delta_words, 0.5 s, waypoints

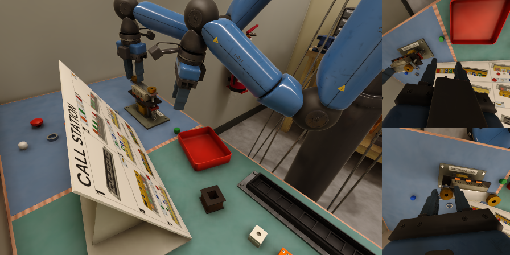R -195 303 708, -1 100 0, 87 1 -49, 38. L -24 281 508, -22 97 9, 14 12 -98, 45. Base. Camera 440, 3 60 80, 100 -5 0

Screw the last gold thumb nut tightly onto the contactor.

R down 1 ccw 9 close 38 L right 0 B500500500
